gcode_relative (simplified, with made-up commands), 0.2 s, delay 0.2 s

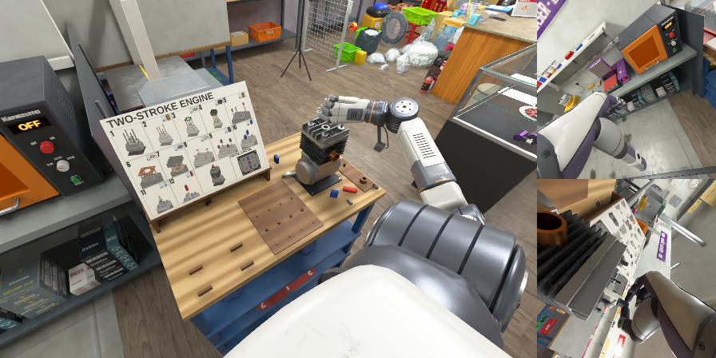R 475 -655 290, 94 -31 -17, 32 95 3, 2, tips 18 34 107, 19 57 108, 6 45 64, -10 43 57, -22 41 52. L 394 467 515, 0 0 -100, -100 0 0, 96, tips 15 12 123, 21 -106 124, 4 -106 125, -13 -107 122, -28 -104 102. Base. Head -44 47. Camera 107 -56 686, 49 -48 -73, -70 -72 0

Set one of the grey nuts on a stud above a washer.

T1 G91 G1 X0.8 Y-3.6 Z-8.0 A0.1 B-0.6 C-0.1 S0.0
T1 M100 (thumb) 0.0 -2.0 0.5
T1 M100 (index) -0.6 1.4 0.9
T1 M100 (middle) 0.0 0.0 1.1
